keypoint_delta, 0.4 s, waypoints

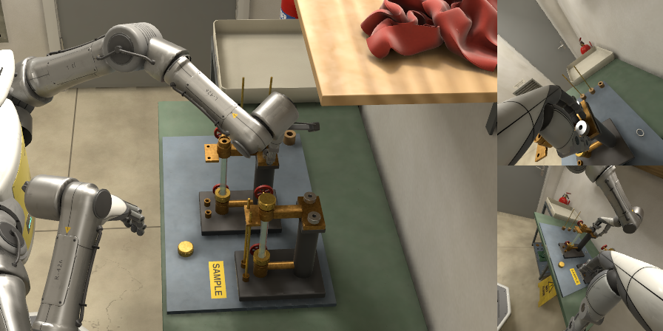R -219 1175 1026, 0 100 0, 70 0 71, 104, tips 9 -10 133, 25 112 135, 7 113 135, -11 113 131. L 109 1220 1351, 0 100 1, 14 0 -99, 33, tips 15 -26 134, 26 -75 136, 7 -75 135, -11 -43 71. Base. Camera 1472, 3 68 73, 100 -5 0

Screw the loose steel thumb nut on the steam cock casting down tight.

R500500501499500500502500498t500500500i500500500 L501501500497499515501499486t501492501i500511500m500509500r500500499 B500500500
